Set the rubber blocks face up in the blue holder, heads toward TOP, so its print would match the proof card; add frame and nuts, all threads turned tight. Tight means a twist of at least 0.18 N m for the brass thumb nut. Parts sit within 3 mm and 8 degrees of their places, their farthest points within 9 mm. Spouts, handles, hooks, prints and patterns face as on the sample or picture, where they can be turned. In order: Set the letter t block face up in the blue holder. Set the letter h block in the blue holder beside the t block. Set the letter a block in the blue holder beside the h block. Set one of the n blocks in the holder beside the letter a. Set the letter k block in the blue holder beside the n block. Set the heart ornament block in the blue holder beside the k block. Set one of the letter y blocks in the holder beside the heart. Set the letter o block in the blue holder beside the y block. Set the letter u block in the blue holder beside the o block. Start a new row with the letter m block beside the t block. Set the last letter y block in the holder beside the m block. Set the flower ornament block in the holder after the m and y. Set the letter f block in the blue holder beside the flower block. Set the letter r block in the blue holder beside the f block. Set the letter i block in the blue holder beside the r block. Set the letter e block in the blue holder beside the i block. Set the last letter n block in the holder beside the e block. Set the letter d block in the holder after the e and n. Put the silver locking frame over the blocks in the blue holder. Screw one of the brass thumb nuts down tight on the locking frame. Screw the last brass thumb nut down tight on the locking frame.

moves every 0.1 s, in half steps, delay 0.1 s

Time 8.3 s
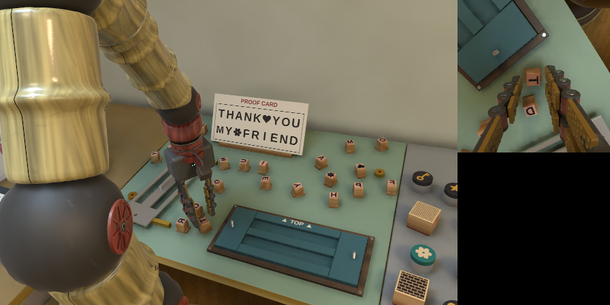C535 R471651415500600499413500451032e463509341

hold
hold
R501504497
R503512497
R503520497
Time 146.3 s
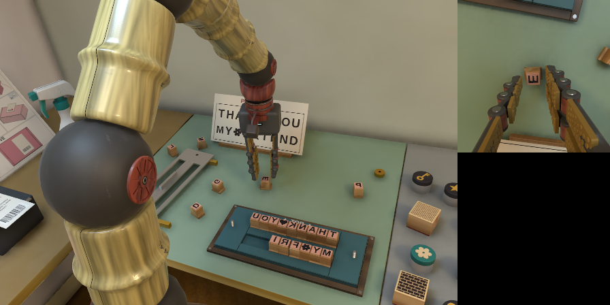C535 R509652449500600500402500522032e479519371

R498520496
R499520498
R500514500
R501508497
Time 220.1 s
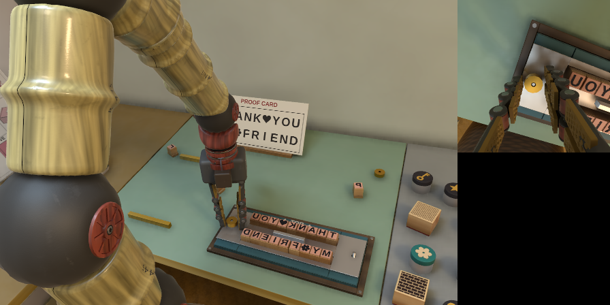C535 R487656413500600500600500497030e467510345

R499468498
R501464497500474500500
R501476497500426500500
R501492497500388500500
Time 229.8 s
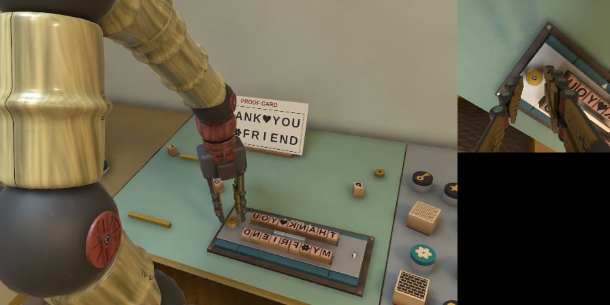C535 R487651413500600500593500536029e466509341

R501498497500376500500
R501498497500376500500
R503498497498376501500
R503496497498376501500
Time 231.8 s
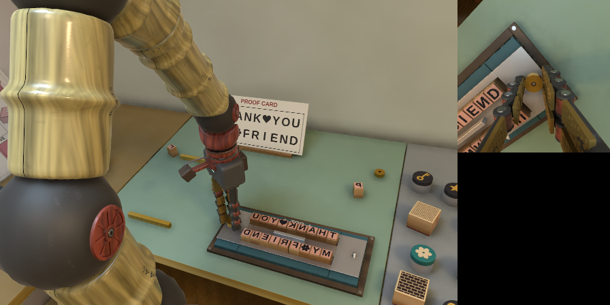C535 R487656413500600500456500590023e467511345

R499496498500586500500
R499494498500590500500
R499494498500592500500
R499494498500592500500
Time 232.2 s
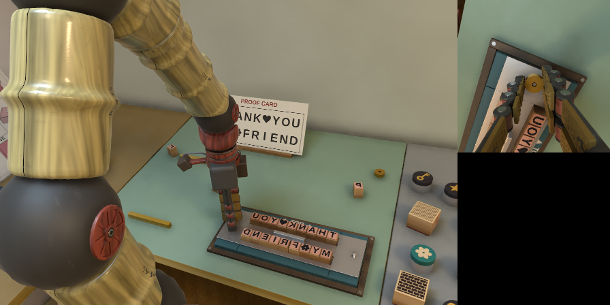C535 R487656413500600500507500600023e467511345

R501496497500590500500
R501496497500584500500
R501496497500558500500
hold
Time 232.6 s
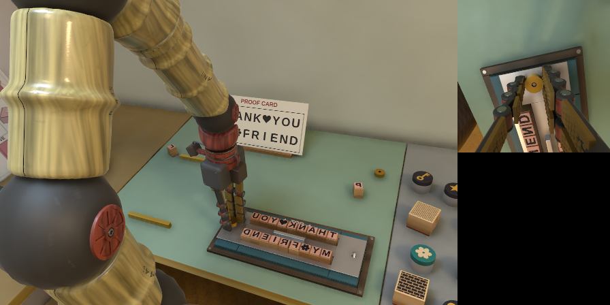C535 R487656413500600500563500578023e467511345

hold
hold
R501494497500500500510
R501494497500500500507
hold
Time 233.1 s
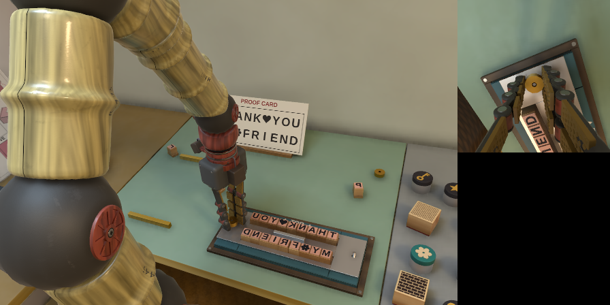C535 R487656413500600500570500571022e467511345

hold
hold
hold
R499492498
R499480498
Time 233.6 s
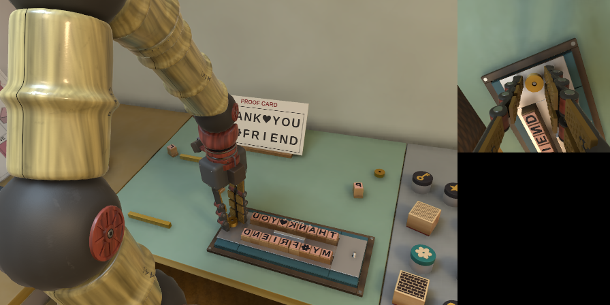C535 R487656413500600500571500571030e467511344

R501470497
R501464497
R501468497
hold
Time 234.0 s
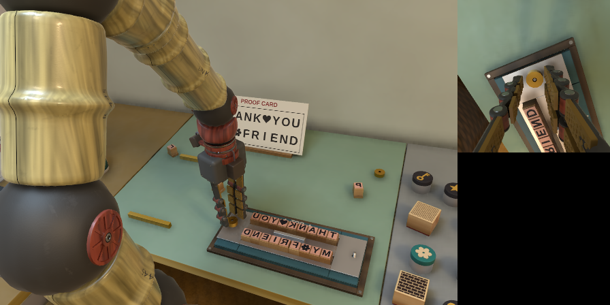C535 R487651413500600500570500571030e466509341

hold
hold
hold
hold
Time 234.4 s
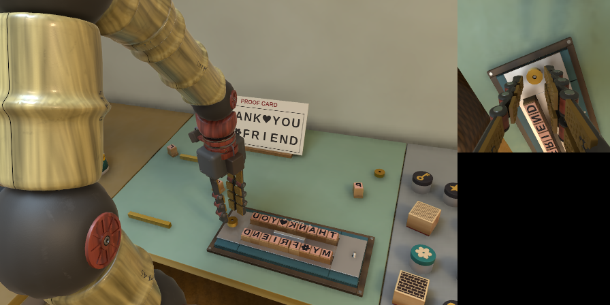C535 R487649413500600500570500571030e465509340

R501496497
R512496503500488500509
R531496511500464500500
R562496524500442500500
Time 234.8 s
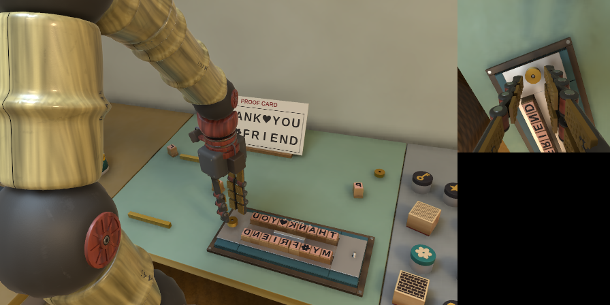C535 R488649414500600500567500575030e466509340

R596494538500428500500
R624492548500420500500
R636492551500412500500
R639492552502406499500
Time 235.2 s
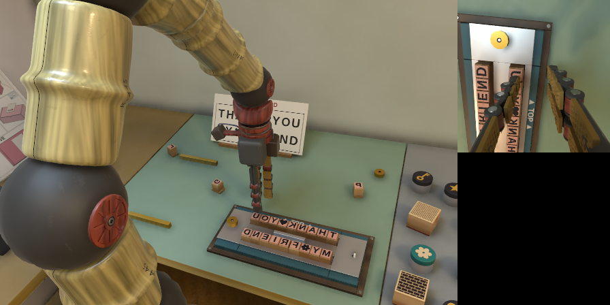C535 R508648422499600500522501598039e472511349

R637490553501400497500
R637490553503398497500
R637490553501398497500
R637492553501400497500
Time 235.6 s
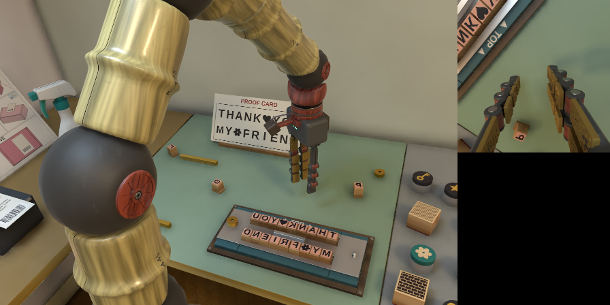C535 R535647433499600500456499590039e486516362

R637492553501402497500
R637490553503406497500
R637490553503412497500
R625504549501418497500
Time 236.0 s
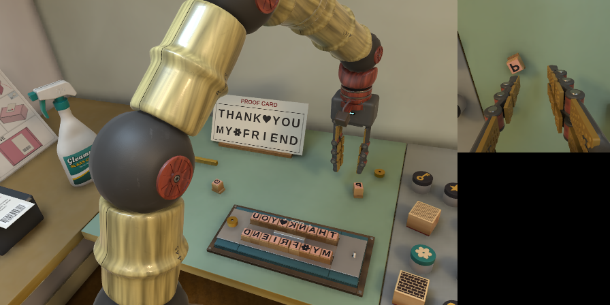C535 R563646443499600500410499543039e501525373

R605528543501426497500
R571546529501444497500
R532548515503468497500
R506532504503488497500
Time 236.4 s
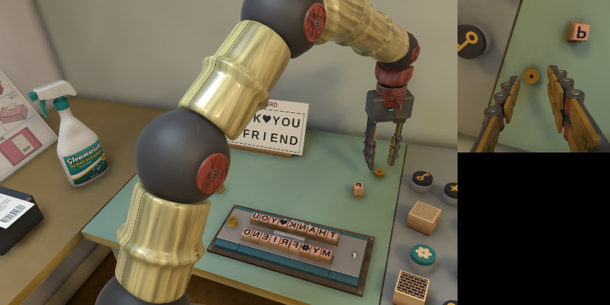C535 R582653451498600499400498499039e516538382

R495512498
hold
hold
hold
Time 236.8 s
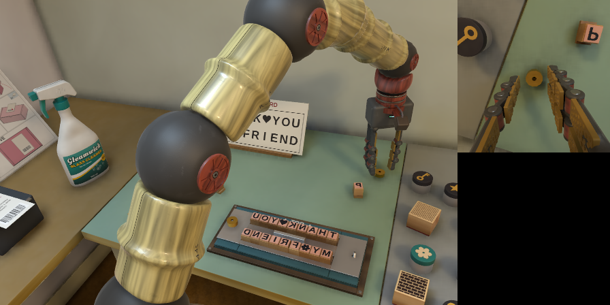C535 R582656451500600500400500497039e517540383

hold
hold
R495496498
R493496499
hold
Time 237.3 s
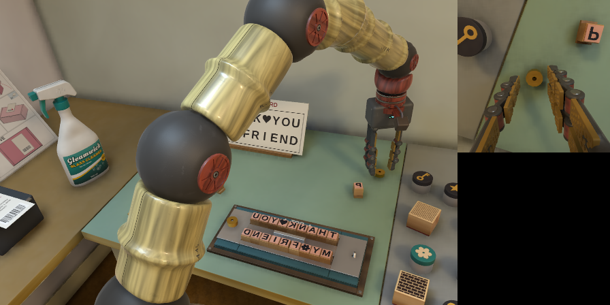C535 R582656451500600500400500497039e517540383

hold
hold
R500506496
R500514496500498500500
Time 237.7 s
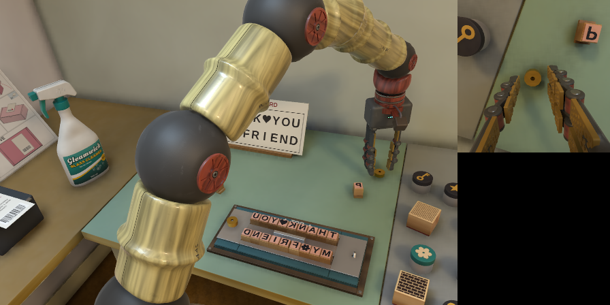C535 R582656451500600500400500497039e517539383

R500520496
R499518498
R499510498
hold
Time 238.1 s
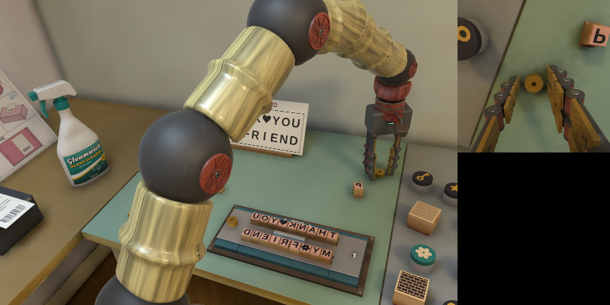C535 R582661451500600500400500496039e518541384

R497494499
hold
hold
R499496498500500500481
hold
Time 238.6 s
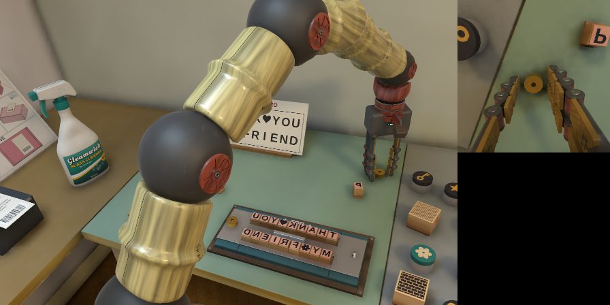C535 R582661451500600500400500496039e518541384

hold
hold
hold
hold
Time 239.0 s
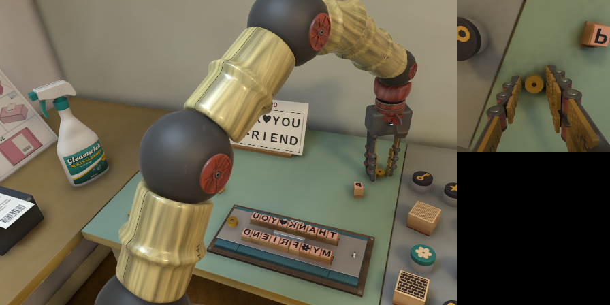C535 R582661451500600500400500496031e518541384

hold
hold
hold
R497496499500500500495
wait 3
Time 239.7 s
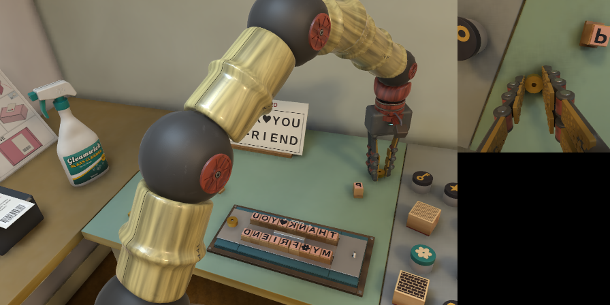C535 R582661451499600500400499496023e518542384

hold
hold
R497476497
R495456493500494500500
R488428477502474499500
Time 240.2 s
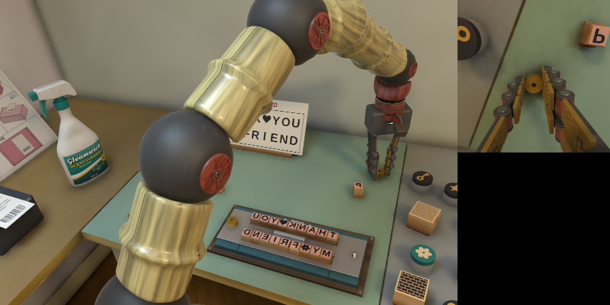C535 R582659451500600500400500496023e518541384

R475422452500450500500
R459438418500432500500
R443468391498422501500
R435492377498414501500
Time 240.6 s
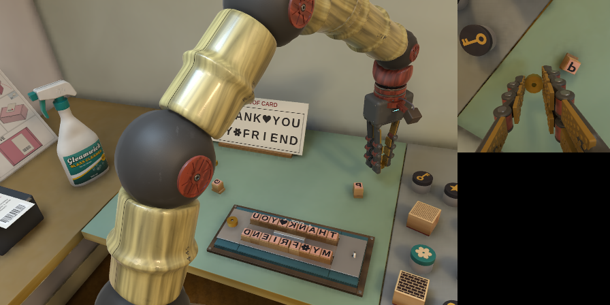C535 R577647440500600501408500461023e511531375

R435496377498408501500
R435498377498406501500
R435496376498406501500
R435496376498406501500
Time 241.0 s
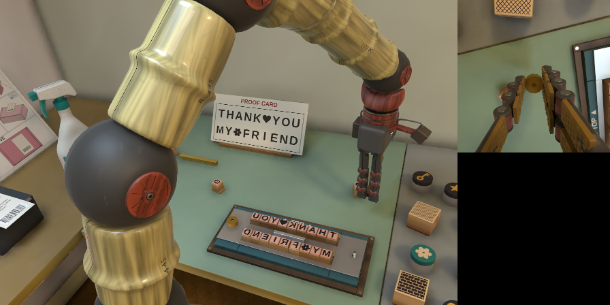C535 R564647415500600501448501414023e500520360

R435498377498408501500
R442504388498414501500
R450510402498422501500
R466518434498438501500
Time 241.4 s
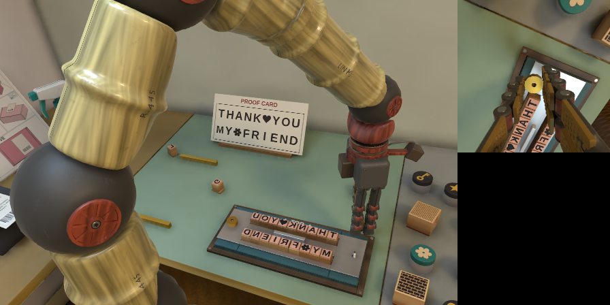C535 R552647392500600501507501400023e487513345

R481524465498456501500
R493518488498476501500
R498506494498490501500
hold
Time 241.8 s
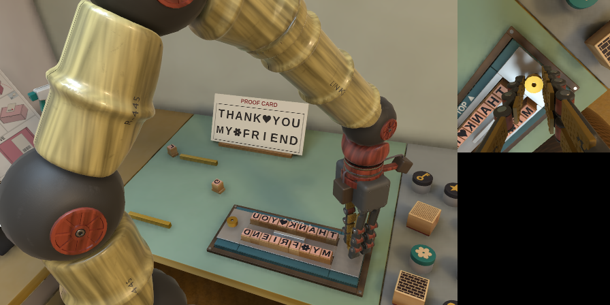C535 R549651386500600500534500406023e485512342

hold
hold
R498500496
R498504494
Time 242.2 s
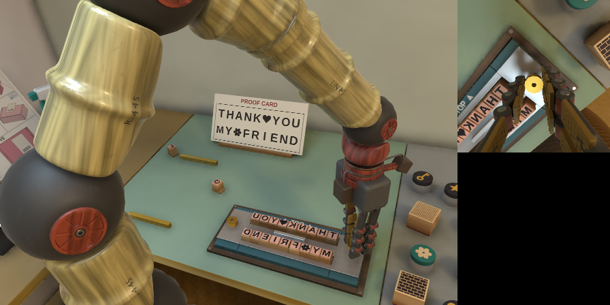C535 R549651385500600500534500406023e485512342

R498506494
R498504496
R499506498
R497508499
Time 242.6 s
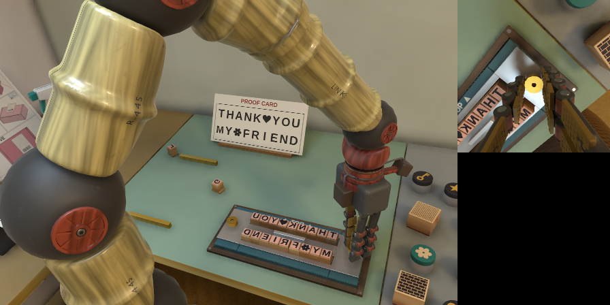C535 R549653385500600500534500406023e485512342

hold
hold
hold
R497500499500500500490
R497504499500508500500
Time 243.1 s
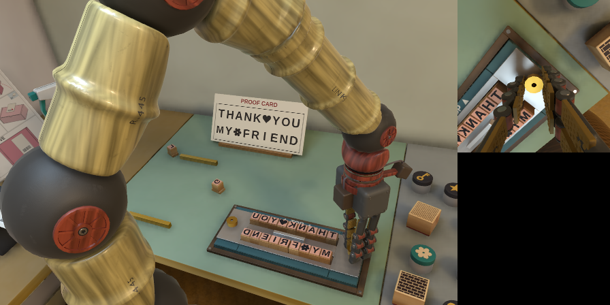C535 R549654385500600500534500406023e486513343

R499504498500546500500
R499500498500588500500
R498496496500614500500
R498496496499620498500
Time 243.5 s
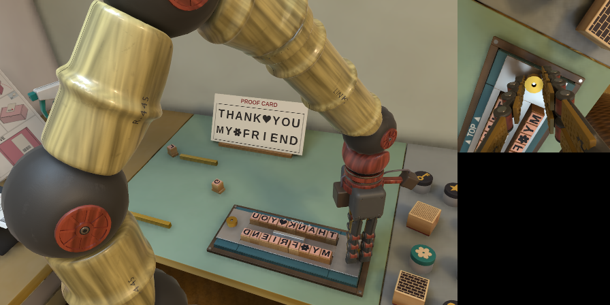C535 R549655385500600500495500400023e487513343

R497496497499620498500
R497496499499620498500
R499496498500620500500
R499496498500620500500
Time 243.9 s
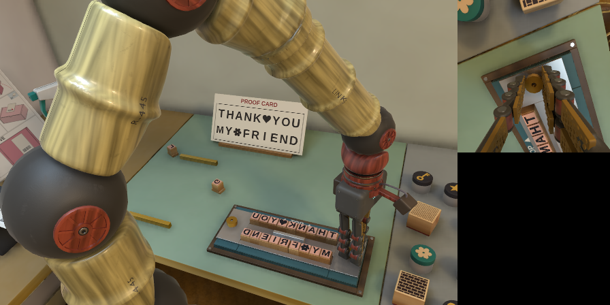C535 R549655385500600500423500436023e487513343

R499496498500620500500
R497496497500620500500
R497496497500620500500
R497496497500620500500
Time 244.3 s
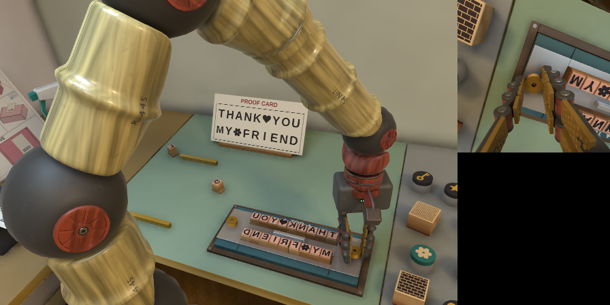C535 R549655384500600500401500513023e487513343

R497496499499620498500
R497496499499620498500
R497496499500620500500
R499496498500620500500
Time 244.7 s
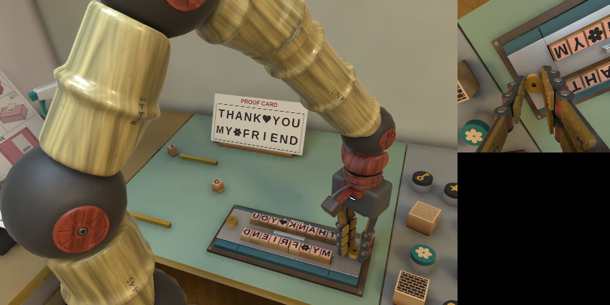C535 R549655384500600500442500582023e487513343

R499498498499620498500
R497498499499620498500
R497498499500620500500
R497498499500620500500
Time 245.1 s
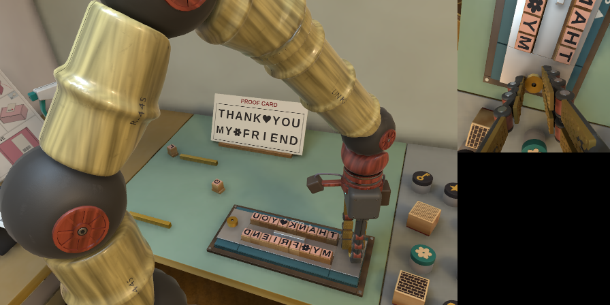C535 R549655385500600500521500598022e487513343

R497498497500620500500
R497498497499620498500
R497498499499620498500
R497498499500620500500
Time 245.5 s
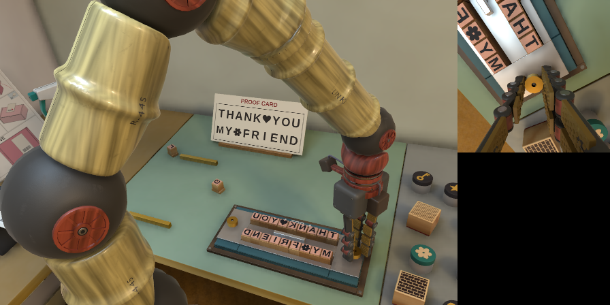C535 R549655385500600500586500551022e486513343

R497498497500620500500
R497498497500620500500
R497498497500620500500
R497498497500612500500
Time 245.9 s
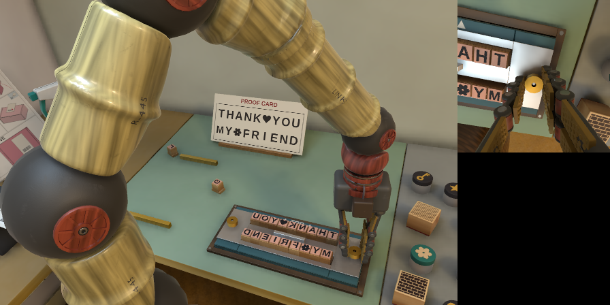C535 R549655385500600500596500471022e487513343

R497498497500574500500
R495498498500532500500
hold
hold
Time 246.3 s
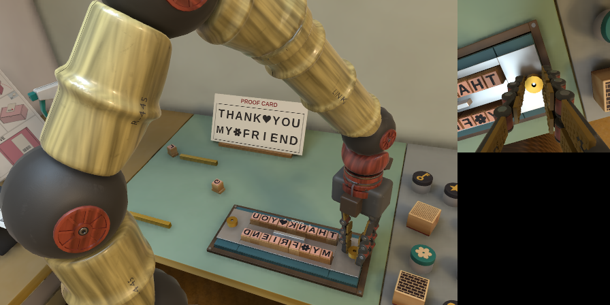C535 R549655385500600500574500433022e487513343

hold
R497498497500500500510
R497498497500500500507
hold
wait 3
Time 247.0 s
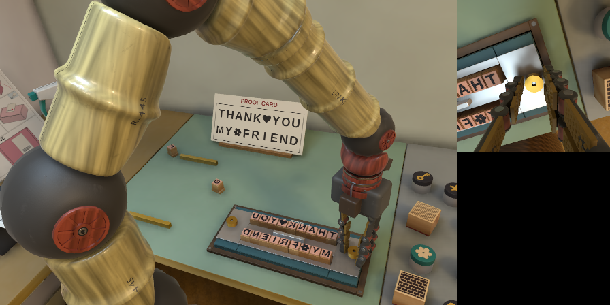C535 R549656385500600500574500433031e487513343

R500486500
R497470499
R497466499500472500500
R497480497500426500500
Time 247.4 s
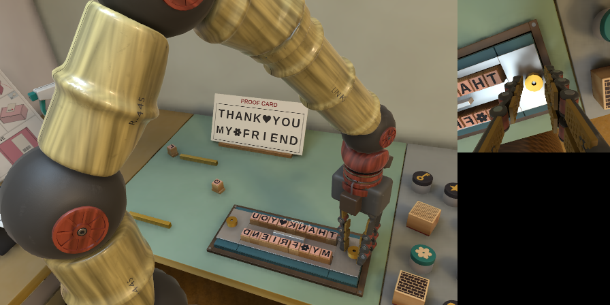C535 R549653385500600500574500433030e485513342

R498494496500388500500
R499498498500374500500
R498496496500370500500
R497496497500370500500
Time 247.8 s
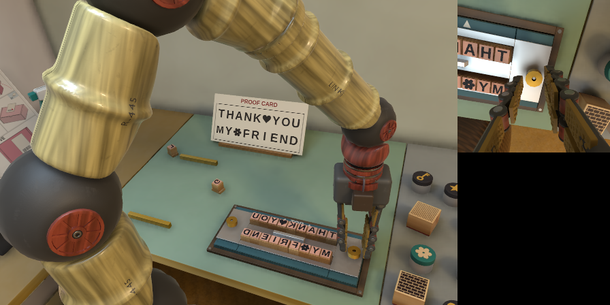C535 R549651385500600500600500491030e484512341

R498496496500370500500
R499498498500372500500
R499498498500372500500
R499498498500372500500
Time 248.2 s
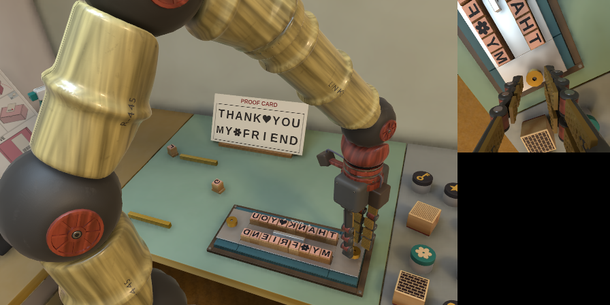C535 R549651384500600500569500572030e484512341

R499496498500370500500
R499496498500370500500
R499496498500370500500
R499496498500372500500
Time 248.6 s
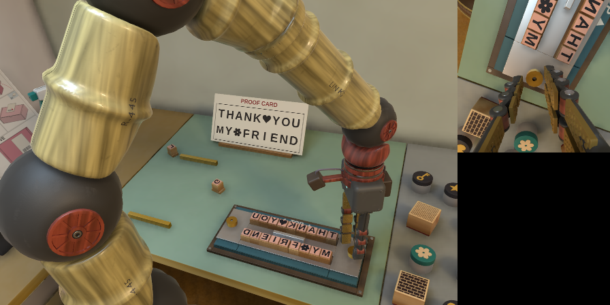C535 R549651384500600500488500599030e484512341

R499496498500372500500
R499498498500372500500
R497498499500370500500
R498498501500370500500
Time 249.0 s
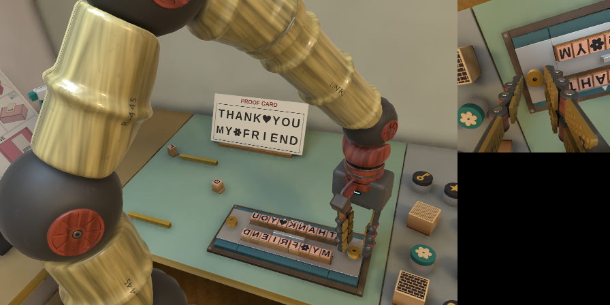C535 R549651384500600500415500553030e484512341

R498496501500370500500
R497496499500372500500
R497496499500372500500
R497496499500372500500
